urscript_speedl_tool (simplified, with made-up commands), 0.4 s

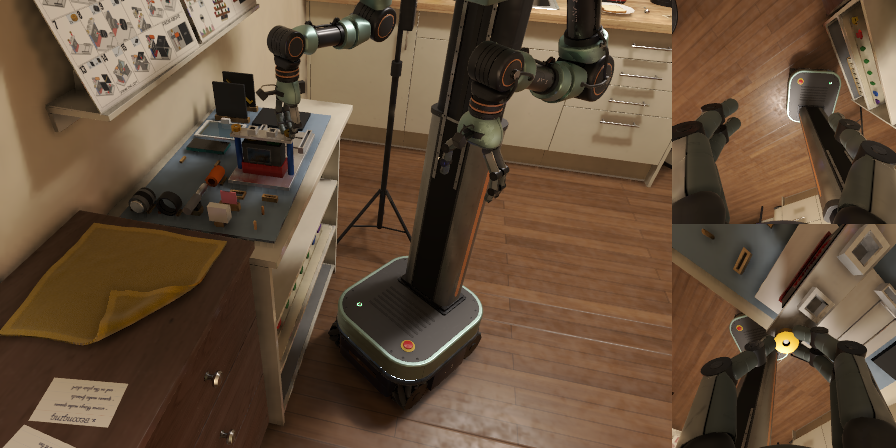R -111 625 1160, 0 100 0, -49 0 87, 17, tips 0 -17 144, 12 17 146, -12 17 146. L 281 535 803, 0 100 0, -66 0 75, 100, tips 0 60 146, 12 -58 147, -12 -58 147. Base. Camera 789, 2 63 77, 100 -2 0

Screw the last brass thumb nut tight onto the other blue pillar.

right: speedl(in_tool([0.005, 0.001, 0.001, 0.00, -0.01, 2.11]), a=5)
right: rq_move(250)
right: set_thumb([0.000, -0.002, 0.002])
right: set_index([0.000, 0.000, 0.000])
right: set_middle([0.000, 0.003, 0.003])
left: speedl(in_tool([0.000, 0.000, 0.000, 0.00, 0.00, 0.00]), a=5)
left: rq_move(52)
left: set_thumb([0.000, 0.000, 0.000])
left: set_index([0.000, 0.000, 0.000])
left: set_middle([0.000, 0.000, 0.000])
set_base([0.000, 0.000, 0.000])
